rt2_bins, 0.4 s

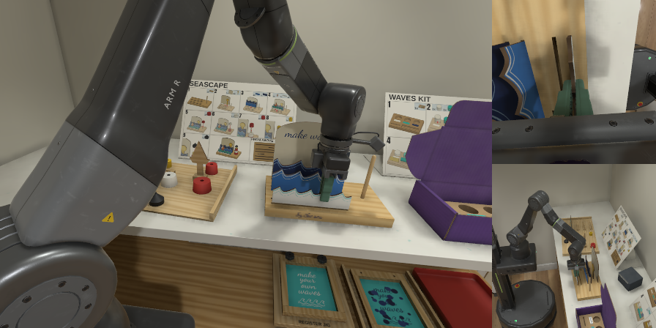R 444 -374 64, 0 0 -100, -100 -1 0, 5. Base. Camera -99 -218 377, 91 7 -41, 10 -99 5

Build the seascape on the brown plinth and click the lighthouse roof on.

0 128 129 122 128 128 128 255 128 128 128
